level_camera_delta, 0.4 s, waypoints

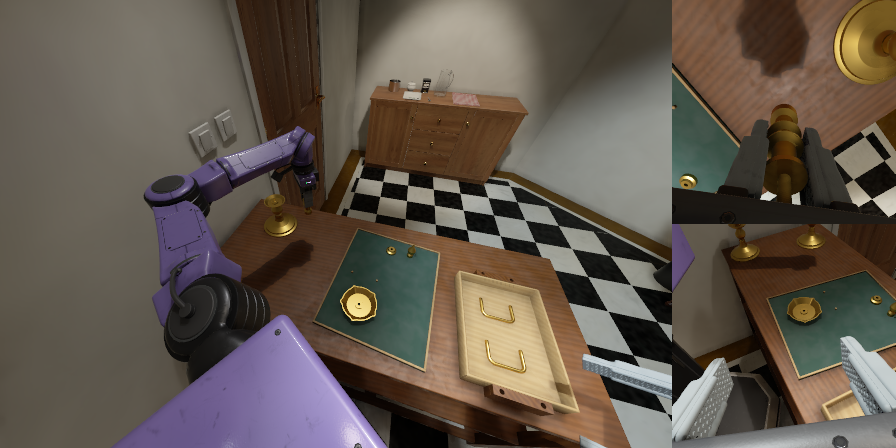R 334 369 32, -65 55 53, 58 -9 81, 94. L -102 512 605, 0 100 0, -39 1 92, 29. Base. Head 48 46. Camera 739, 0 72 69, 100 0 0

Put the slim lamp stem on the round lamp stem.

R500500500 L404491574500445501471 B500500500
